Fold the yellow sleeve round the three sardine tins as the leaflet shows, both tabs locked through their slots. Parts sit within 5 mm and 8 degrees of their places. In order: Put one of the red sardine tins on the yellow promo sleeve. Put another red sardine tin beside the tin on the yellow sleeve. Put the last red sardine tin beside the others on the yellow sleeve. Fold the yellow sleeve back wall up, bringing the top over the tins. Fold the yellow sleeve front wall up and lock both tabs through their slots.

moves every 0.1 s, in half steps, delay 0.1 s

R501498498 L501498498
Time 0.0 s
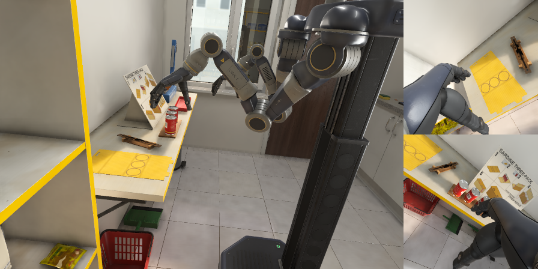C523 R534574542500600500400500507096t515488623i521606624m504606625r487607622l472604602e601587534 L480566451500600500600500493096t515512623i521394624m504394625r487393622l472396602e558570455

Le494506487
Le487514468
Le484520457
Le482518455
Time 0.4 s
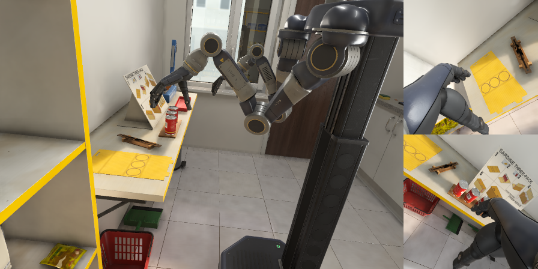C523 R534574542500600500400500507096t515488623i521606624m504606625r487607622l472604602e601587534 L480566451500600500600500493096t515512623i521394624m504394625r487393622l472396602e556571452

R504500499 Le482516455
R504500499 Le484512457
Le484510457
Le485508460
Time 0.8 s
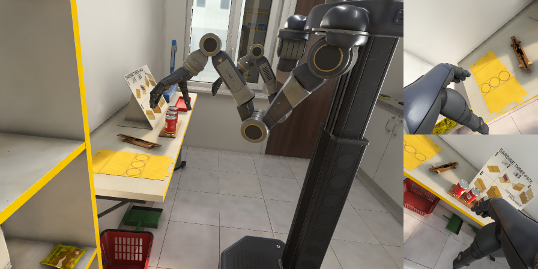C523 R535574542500600500400500507096t515488623i521606624m504606625r487607622l472604602e601587533 L480566451500600500600500493096t515512623i521394624m504394625r487393622l472396602e553575442

hold
hold
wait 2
Rr500498500
Ri501500500m501500500r500475500l501490505
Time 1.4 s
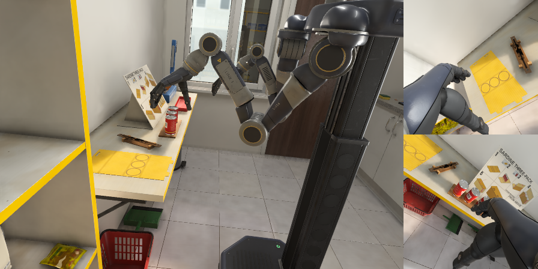C523 R535575542500600500400500507096t515488623i521606624m504606625r487607622l472604602e601587533 L480566451500600500600500493096t515512623i521394624m504394625r487393622l472396602e551576437

Ri502500500m502500500r501445484l504460505
Ri502500500r502442458l507438483
Rr502464448l506450456
Rr501489463l503478457
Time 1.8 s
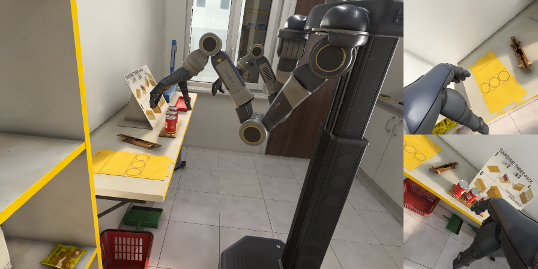C523 R535575542500600500400500507096t515488623i523605624m506606625r488551603l476560606e601587533 L480566451500600500600500493096t515512623i521394624m504394625r487393622l472396602e551576437

Rr501499485l500499478
Rr501500496l500500494
R495500497t500505501i500492501m500495500l500500496 L504502493
R470508496501498502500t500512501m500488500r500500499 L508508467501496504500
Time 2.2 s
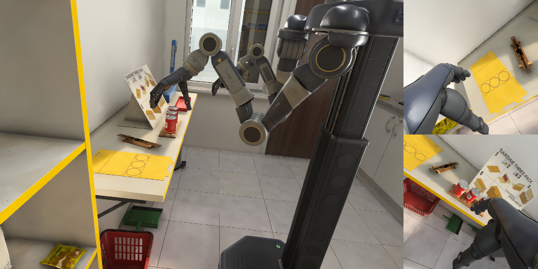C523 R535575542500600500400500507096t515488623i523606624m506606625r490540567l478539563e601587533 L480566451500600500600500493096t515512623i521394624m504394625r487393622l472396602e551576437

R444516492501496504500t500512501i501489500m500488500 L508512438500494506500
R425522489499494504500t500506500i501495500m500490500 L511518416500492506500
R414524488499494504500t500505500i500495500 L512520408500492508500
R410524489500494506500t500505500m500498500l501501499e470482558 L514522405500492508500
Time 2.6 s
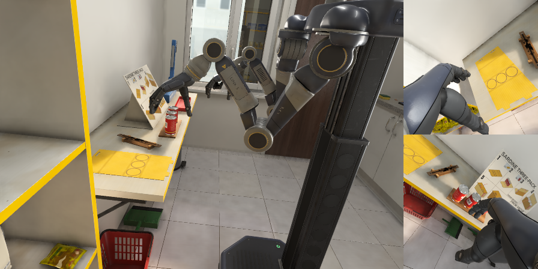C523 R523578541499600500400499504078t515500624i524593625m506593625r490540566l478539560e599586540 L481569439497600500600503497096t515512623i521394624m504394625r487393622l472396602e555579432

R410524489500494506500t500512501i499494501m500496500r500500498l501501498 L513522403500490508500
R410526489500494506500t500501500i500499500m501499500r500500501l501500500 L513520403500490508500
R408526488500494506500r500500501 L513520403500490508500
R408524489500494506500l500500501 L514522405499490511500
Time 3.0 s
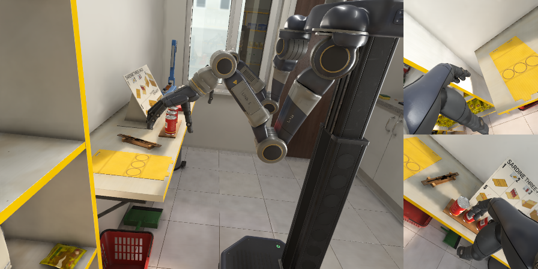C523 R503584538496600499400496499066t515508625i523589626m506589625r490540565l479539559e591582551 L483574418490600500599510504096t515512623i521394624m504394625r487393622l472396602e563584425

R410524489500494506500m500501500 L513520410498492509500
R410526489500494506500t500499500 L512518422500492506500
R413524490500494506500e446474521 L509514442500494506500
R428520493500494506500e455476516 L506506469
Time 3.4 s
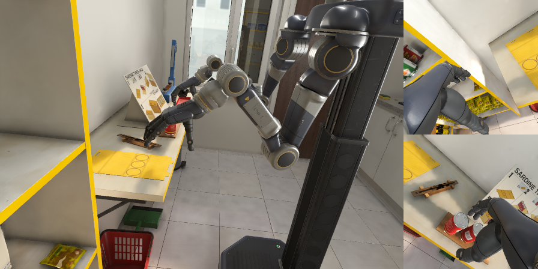C523 R482590536493600499400493495071t515504624i524590625m507590625r490540566l479539560e578577557 L485578399484599499598516511096t515512623i521394624m504394625r487393622l472396602e569587420

R447514496
R473506499499498504500
R494500500
hold
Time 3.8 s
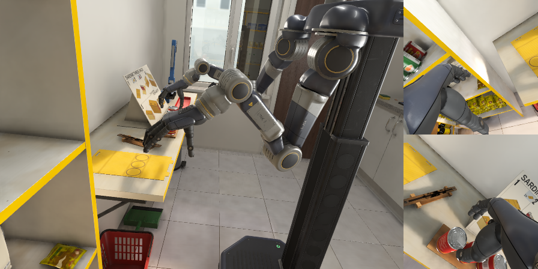C523 R470593535491600498401490491072t515503624i524590625m507590625r490540566l479539560e570573559 L486579395482598498598518511096t515512623i521394624m504394625r487393622l472396602e570587420

hold
hold
hold
R504500499
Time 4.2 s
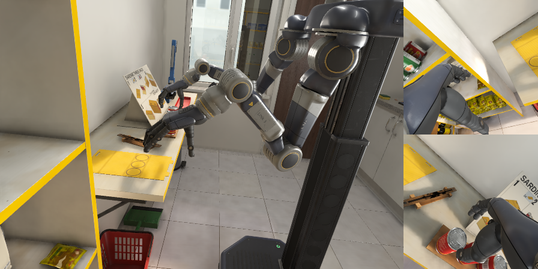C523 R470593535490599498401490491072t515503624i524590625m507590625r490540566l479539560e571573559 L486579395482598498598518511096t515512623i521394624m504394625r487393622l472396602e570587420

hold
R504498499
hold
hold
R502522499t500501500
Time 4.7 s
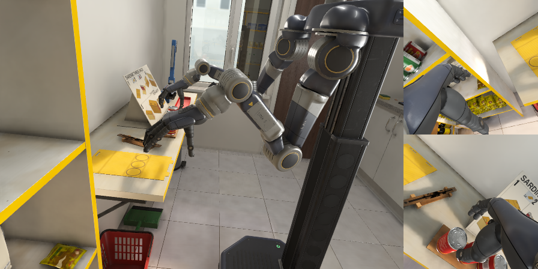C523 R470593535490599498401490491072t515503624i524590625m507590625r490540566l479539560e571573559 L486579395482598498598518511096t515512623i521394624m504394625r487393622l472396602e570587420

R502546501t500507500i500497500m500497500r500500499l500500499
R501556504t500503500r499500500
R501556504500502500500t500507500i500496500m500496500r500500499
R503554503t501518499i500490500m500490499r500500497l500500498
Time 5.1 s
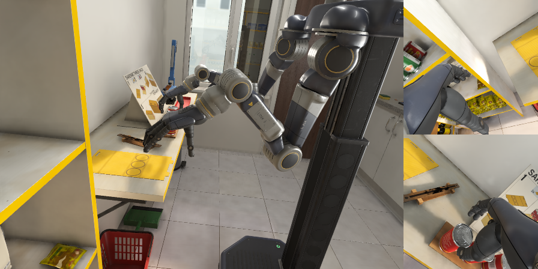C523 R470602535490599498401490491065t515508624i524588625m507588625r490540566l479539559e574576556 L486579395482598498598518511096t515512623i521394624m504394625r487393622l472396602e570587420

R502546501t500506500i500493500m500493500r500500501l500500501
R502526501t500499500i500493500m500493500r500500501l500500501
R502508499t500509499m500496500r500501500l501500500
Rt502525495i499490499m499490498r500500497l501500497
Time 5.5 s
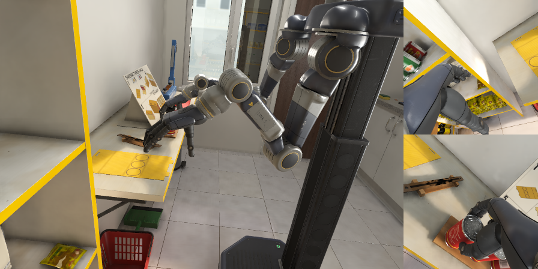C523 R470611536490599498401490492051t515515624i524581625m506581625r490540566l478539559e576578553 L486579395482598498598518511096t515512623i521394624m504394625r487393622l472396602e570587420

Rt503534491i499486498m499487496r500500497
R501494498t502530492m500486496r500500497l501500497
R500470492t502532491i498481497m500482495r500500497e488488516
R497444482t502529492i498482497m500483496r500500497l500500498e476482519
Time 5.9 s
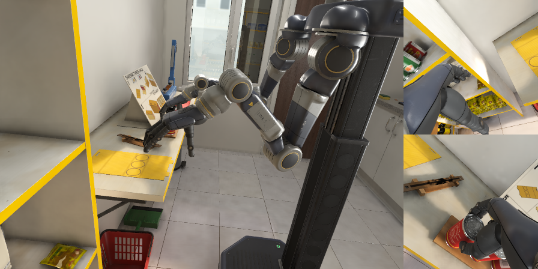C523 R470611535490599498401490492046t515519624i524579625m506579625r490540562l479539556e576578553 L486579395482598498598518511096t515512623i521394624m504394625r487393622l472396602e570587420

R489444451502498499500t502527493i498485497m500485496r500500497l500500498
R482458418500496500500t502524494i499488498m500488497l500500498
R478468404500496500500t502521496i499490499m500490498r500501497l500501498
R478474402t502518496i499491499m500491498l500501498
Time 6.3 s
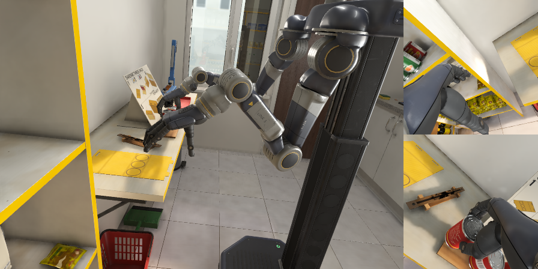C523 R467601525490600498401490491046t515518624i524578625m506578625r490540559l479539554e569575555 L486579395482598498598518511096t515512623i521394624m504394625r487393622l472396602e570587420

R478480402500498500500t501517497m500492498e439478479
R478482402501496502500t501516497i499492499r499501499l500501499e437476475
R478486402i499491499e439476467
R478492402498498501500t501518497m500491498r500502499l500501499
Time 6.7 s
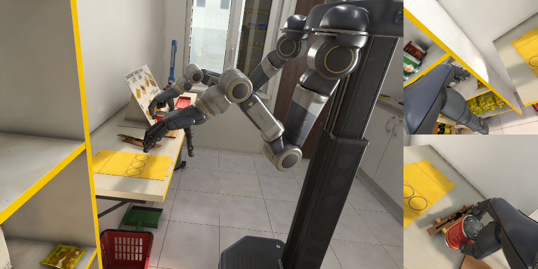C523 R462597503491600499401490488046t515517624i524579626m506578625r490541557l478541552e555570550 L486579395482598498598518511096t515512623i521394624m504394625r487393622l472396602e570587420

R478500402498496501500t501519496i499490498
R478508402t501520496
R478514402501496502500
R478518404m500490498e455472440
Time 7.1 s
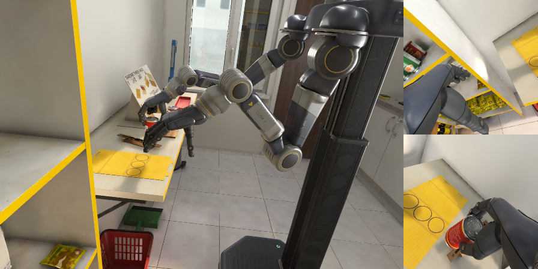C523 R456597482491600498401490486046t515517624i524578625m506578625r490543556l478542551e544566539 L486579395482598498598518511096t515512623i521394624m504394625r487393622l472396602e571587420

R479520406t502521496i499490499
R478522409498496501500
R481520422
R488514441
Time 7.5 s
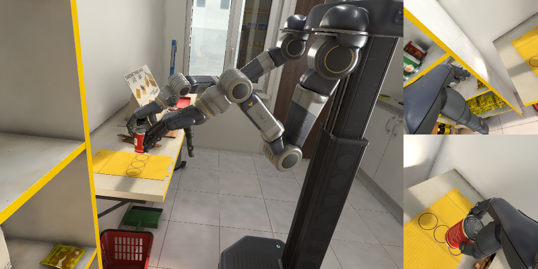C523 R451602460491600498402491484046t515517624i524578625m506578625r490543556l478542551e535560525 L486579395482598498598518511096t515512623i521394624m504394625r487393622l472396602e571587420

R494506471
R500500494
hold
hold
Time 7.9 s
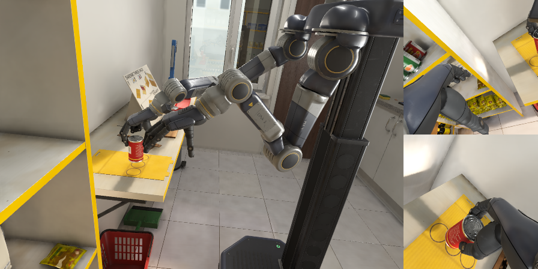C523 R449605452491600498402490483046t515517624i524578625m506578625r490543556l478542551e533557517 L486579395482598498598518511096t515512623i521394624m504394625r487393622l472396602e571587420

hold
hold
hold
R503496503
hold
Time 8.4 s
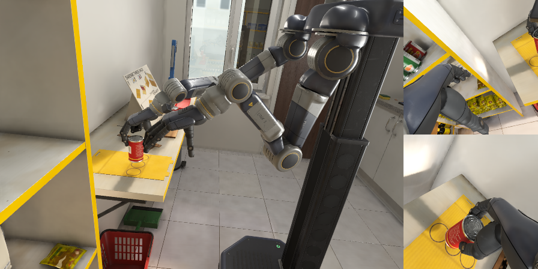C523 R449605452490600497402490483046t515517624i524578625m506578625r490543556l478542551e533557517 L486579395482598498598518511096t515512623i521394624m504394625r487393622l472396602e571587420

hold
hold
R502510483500498500500
R501522465
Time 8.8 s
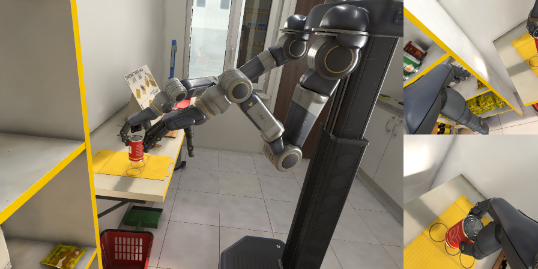C523 R449605452491600497402490483046t515517624i524578625m506578625r490543556l478542551e533557517 L486579395482598498598518511096t515512623i521394624m504394625r487393622l472396602e571587420

R501526458
R500526463502500499500
R503522479
R503518495t501515497i499492499m500493498
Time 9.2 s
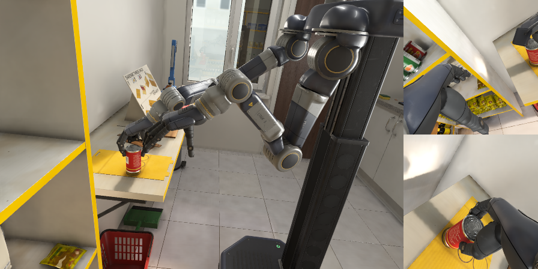C523 R448612443492600498402491482046t515517624i524578625m506578625r490543556l478542551e532555509 L486579395482598498598518511096t515512623i521394624m504394625r487393622l472396602e571587420

R501510504t500505500i500497500m500498500
R503504503t500499500i500501500m500501500
Rt500498500i500502500m500502500
Rt500497500i500503500m500503500
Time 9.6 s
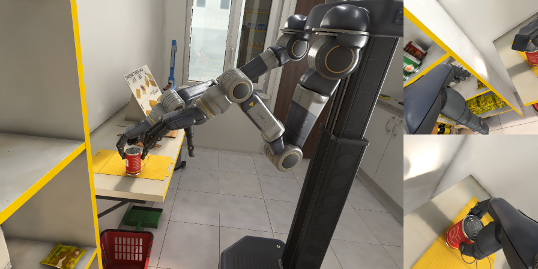C523 R448613443491600498402491482049t515515625i524580625m506580625r490543556l478542551e532555507 L486579395482598498598518511096t515512623i521394624m504394625r487393622l472396602e571587420

Rt500496500i500504500m500504500
Rt500495500r500500503l500499504
Rt500497500i500501500m500501500r500499504l500499503
Rr500498507l501498506
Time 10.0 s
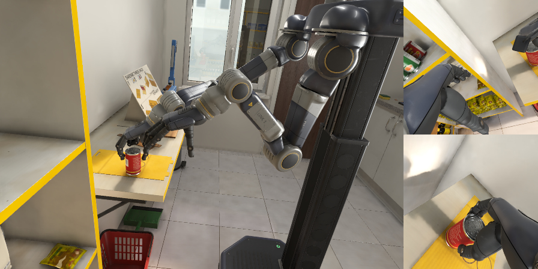C523 R448614443491600498402491482058t515511625i524583625m506583625r490543558l478541553e533555507 L486579395482598498598518511096t515512623i521394624m504394625r487393622l472396602e571587420

Rr500499504l500499503
R503496503r499501503l500500503
Rr500500502l500500502
Rr500500502
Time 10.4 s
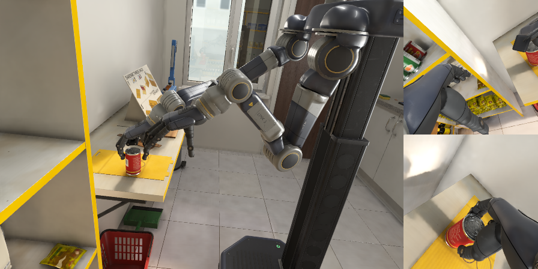C523 R448614443491600498402491482058t515510625i524583625m506583625r490542563l478540557e533555507 L486579395482598498598518511096t515512623i521394624m504394625r487393622l472396602e571587420

hold
Rr500499501l501500501
R502480501t500495500i499505500m500506500r500499501
R502448501r500499501
R506438523t500494500i500506500m500506500e489494536
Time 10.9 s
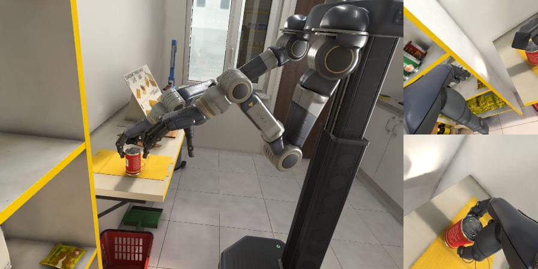C523 R448611443491600498402491482063t515508625i524586625m506586625r490541565l479539559e532555507 L486579395482598498598518511096t515512623i521394624m504394625r487393622l472396602e571587420

R512452561500502500500e499510566
R518472590499504498500e515526581
R520484604498504499500e526532582
R520492606500504500500e533534578
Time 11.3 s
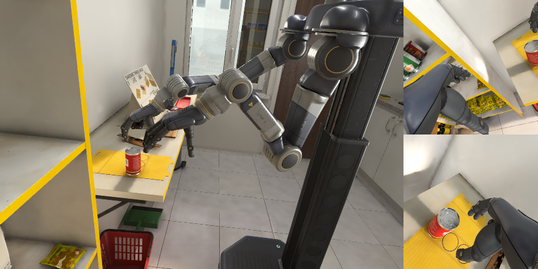C523 R451601457491600498402491484072t515503625i524590625m506590625r490540566l479540559e533558520 L486579395482598498598518511096t515512623i521394624m504394625r487393622l472396602e570587420

R522496604500506500500e538532571
R522496604500506500500e542528565
R520494604500504500500e545524558
R520494604500504500500e546520554
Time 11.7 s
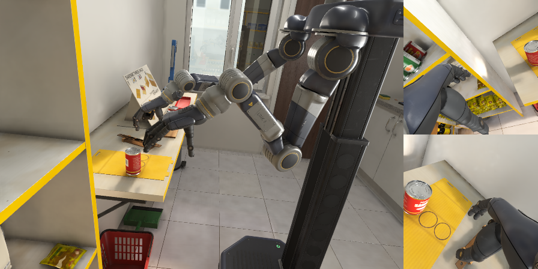C523 R455600481490600498401490488072t515503625i524590625m506590625r490540566l479540559e542565537 L486579395482598498598518511096t515512623i521394624m504394625r487393622l472396602e570587420

R520494604500506500500
R520494604
R520494604502504499500
R520492604500506500500
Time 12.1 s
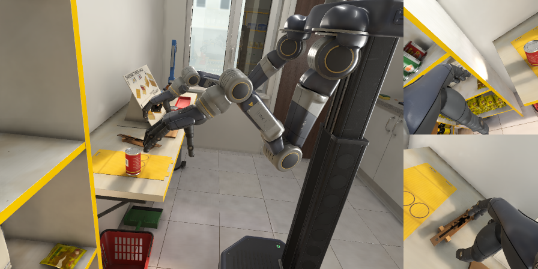C523 R459599504490599498401490491072t515503625i524590625m506590625r490540566l479540559e553570548 L486579395482598498598518511096t515512623i521394624m504394625r487393622l472396602e571587420

R519492603500506500500e541506537
R519494603500506500500e538502535
R520494604
R520494604500504500500
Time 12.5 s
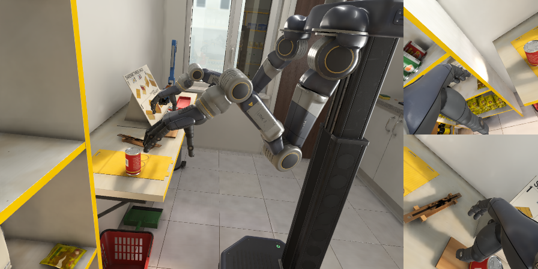C523 R463598527490599498401490496072t515503625i524590625m506590625r490540566l479540559e563572555 L486579395482598498598518511096t515512623i521394624m504394625r487393622l472396602e570587420

R519492603500506500500
R519494592 L502500499
R517494578502504499500e518490522
R510496553
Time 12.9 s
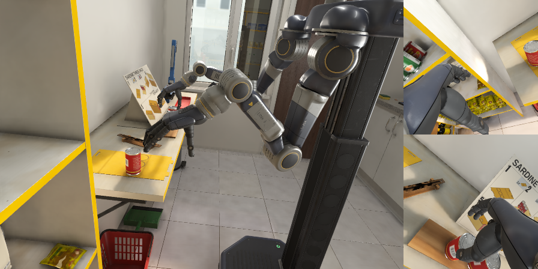C523 R467597549490599498401490499072t515503625i524590625m506590625r490540566l479540559e571573560 L486579395482598498598518511096t515512623i521394624m504394625r487393622l472396602e570587420

R506498521500502500500
R502498501
R501498498
hold
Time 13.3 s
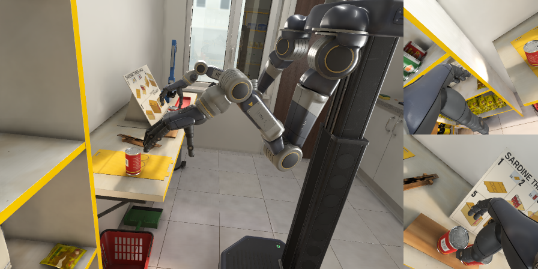C523 R468596553490599499401490500072t515503625i524590625m506590625r490540566l479540559e573572562 L486579395482598498598518511096t515512623i521394624m504394625r487393622l472396602e571587420

hold
hold
R501500496
hold
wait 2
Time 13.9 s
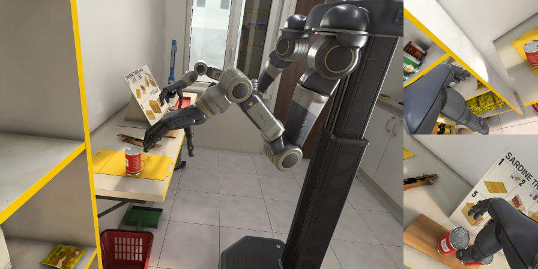C523 R468597553490599499401490500072t515503625i524590625m506590625r490540566l479540559e573572562 L486579395482598498598518511096t515512623i521394624m504394625r487393622l472396602e571587420

R506518500t500502500i500499500m500499500
R509538504502500499500t500509500i499496500m500495500r500500499l500500499
R507546502t500501500i500499500m500499500r500500501l500499500
R502546501t500511500i500494500m500494500r500500499l500500499
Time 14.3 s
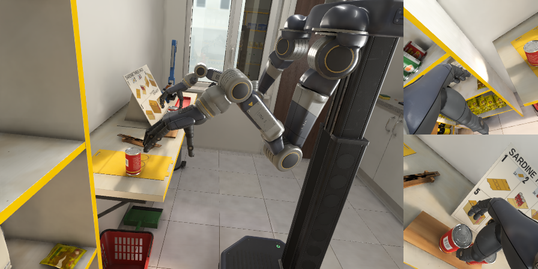C523 R468601553490599499401490500068t515506625i524589625m506589625r490540566l479540559e574573560 L486579395482598498598518511096t515512623i521394624m504394625r487393622l472396602e571587420

R502542499t500502500i500497500m500497500r500500501l500500501
R501534498t500509500i500489500m500489500
R502518499i500496500m500496500r499500500
Rt501520497i499491499m500491498r500500497l500500498
